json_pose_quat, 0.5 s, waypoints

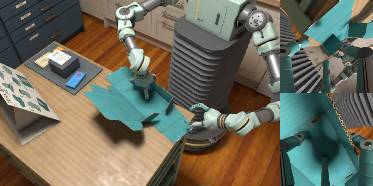R 481 -53 27, -24 -9 -97, -41 91 2, 81, tips 0 -54 146, 41 22 147, -41 18 145. L 482 238 66, 9 -82 -56, 98 -3 20, 63, tips 0 34 147, 43 -25 147, -29 -17 147. Base. Camera 1103 551 1031, -44 -46 -77, -71 70 -1
{"right": {"position": [0.481, -0.053, 0.027], "rotation": [0.130, 0.212, -0.968, 0.018], "gripper": 0.081, "thumb": [0.000, -0.054, 0.146], "index": [0.041, 0.022, 0.147], "middle": [-0.041, 0.018, 0.145]}, "left": {"position": [0.482, 0.238, 0.066], "rotation": [0.385, 0.665, 0.582, -0.267], "gripper": 0.063, "thumb": [0.000, 0.034, 0.147], "index": [0.043, -0.025, 0.147], "middle": [-0.029, -0.017, 0.147]}, "base": [0.000, 0.000, 0.000]}

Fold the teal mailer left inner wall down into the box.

{"right": {"position": [0.481, -0.057, 0.017], "rotation": [0.145, 0.211, -0.966, 0.029], "gripper": 0.066, "index": [0.022, 0.012, 0.143], "middle": [-0.043, 0.021, 0.148]}, "left": {"position": [0.478, 0.264, 0.029], "rotation": [0.399, 0.767, 0.446, -0.231], "gripper": 0.028, "thumb": [0.000, 0.027, 0.144], "index": [0.025, -0.014, 0.144], "middle": [-0.020, -0.012, 0.143]}}
